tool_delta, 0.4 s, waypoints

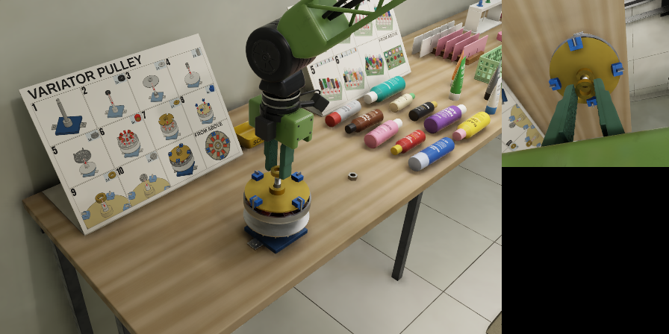R 50 550 759, 0 100 0, 67 0 -74, 25. Base. Camera 1495, 0 58 82, 100 0 0

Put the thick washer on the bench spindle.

R500499523500500500491 B500500500
